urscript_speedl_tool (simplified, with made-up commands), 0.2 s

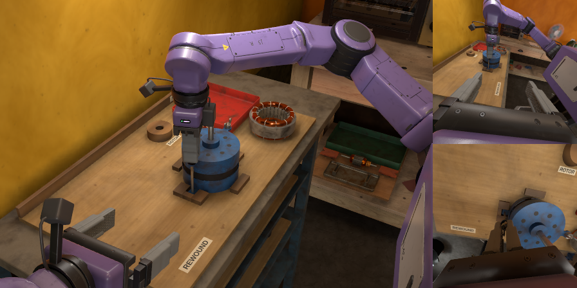R -41 560 747, 0 100 0, 15 0 99, 12. L -98 461 435, 44 28 85, 89 -3 -45, 94. Camera 682, 1 58 81, 100 -2 0

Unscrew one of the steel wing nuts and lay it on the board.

right: speedl(in_tool([-0.001, -0.002, -0.030, 0.00, 0.00, 0.00]), a=5)
right: rq_move(254)
left: speedl(in_tool([0.000, 0.000, 0.000, 0.00, 0.00, 0.00]), a=5)
left: rq_move(0)
